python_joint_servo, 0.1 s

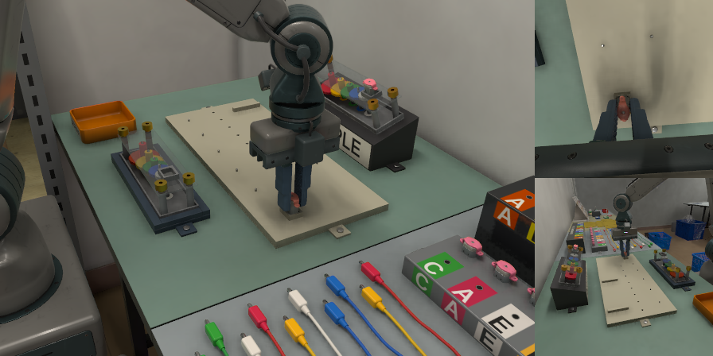R joints 14 12 -11 113 3 56 63, 444 -173 858, 0 0 -100, 100 0 0, 15. Torso joints 333. Camera 112 -695 1275, 41 74 -53, 88 -48 1
arm.servo_j([0.250, 0.202, -0.194, 1.975, 0.044, 0.971, 1.106])
arm.gripper.move(0.015)
torso.move(0.333)

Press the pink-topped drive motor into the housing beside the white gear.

arm.servo_j([0.244, 0.157, -0.197, 1.936, 0.033, 1.052, 1.117])
arm.gripper.move(0.000)
